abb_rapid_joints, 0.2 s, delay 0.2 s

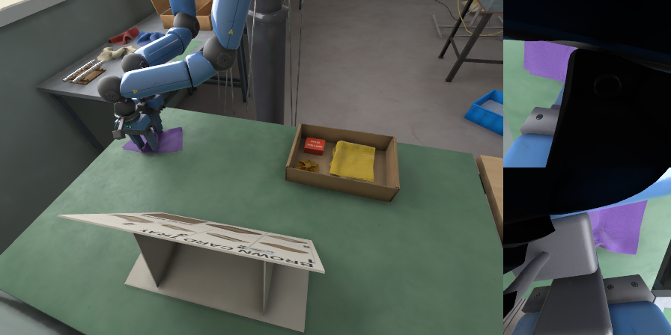R joints -29 3 93 1 -87 -9, 434 -10 31, 12 10 -99, 62 -78 0, 3. L joints -22 16 75 0 -92 -120, 502 47 26, -1 0 -100, -63 78 1, 44. Torso joints 751. Base. Camera 564 770 578, -36 -53 -76, -76 64 -9
T_ROB_R: MoveAbsJ [-29.4,2.8,93.5,1.4,-87.2,-9.1], vmax, fine, tool0;
T_ROB_R: g_MoveTo 3.3;
T_ROB_L: MoveAbsJ [-21.6,16.4,75.3,0.4,-92.2,-119.7], vmax, fine, tool0;
T_ROB_L: g_MoveTo 43.8;
Set_torso [750.7];
Set_base [0.0,0.0,0.0];

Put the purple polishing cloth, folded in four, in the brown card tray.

T_ROB_R: MoveAbsJ [-29.2,2.6,93.6,1.7,-87.0,-9.6], vmax, fine, tool0;
T_ROB_R: g_MoveTo 0.7;
T_ROB_L: MoveAbsJ [-21.6,16.4,73.3,0.6,-90.3,-119.5], vmax, fine, tool0;
Set_base [0.0,-0.2,0.0];
